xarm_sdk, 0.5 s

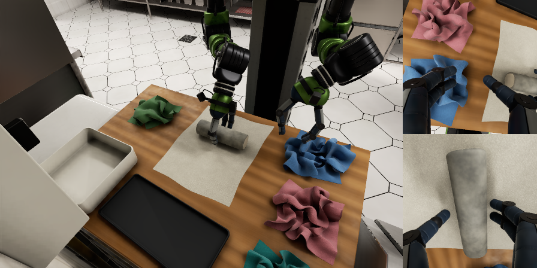R 480 2 37, 5 0 -100, -100 1 -5, 65, tips 0 -42 145, 12 41 147, -12 41 147. L 459 216 111, 49 -4 -87, 12 -99 11, 44, tips 0 31 145, 12 -30 146, -12 -30 146. Base. Camera 960 251 600, -57 -39 -72, -50 87 -7
right.set_servo_cartesian([480.1, 2.1, 37.0, -177.1, 0.0, -90.6])
right.set_gripper_position(440)
right.move_thumb(0.0, -41.7, 145.0)
right.move_index(11.5, 40.9, 146.7)
right.move_middle(-11.5, 40.5, 146.7)
left.set_servo_cartesian([458.9, 215.8, 110.8, 172.9, -28.5, 10.0])
left.set_gripper_position(293)
left.move_thumb(0.0, 30.8, 145.2)
left.move_index(11.5, -29.8, 146.3)
left.move_middle(-11.5, -29.8, 146.3)
base.move(0.0, 0.0, 0.0)

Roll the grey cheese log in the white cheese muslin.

right.set_servo_cartesian([464.7, -21.3, 76.7, -177.3, 0.1, -90.5])
right.set_gripper_position(366)
right.move_thumb(0.0, -34.4, 144.9)
right.move_index(11.5, 34.5, 146.2)
right.move_middle(-11.5, 34.2, 146.2)
left.set_servo_cartesian([416.5, 173.3, 88.0, 179.5, -17.6, 4.3])
left.set_gripper_position(226)
left.move_thumb(0.0, 26.3, 144.7)
left.move_index(11.5, -25.8, 145.8)
left.move_middle(-11.5, -25.8, 145.8)
base.move(0.1, -0.1, 0.0)
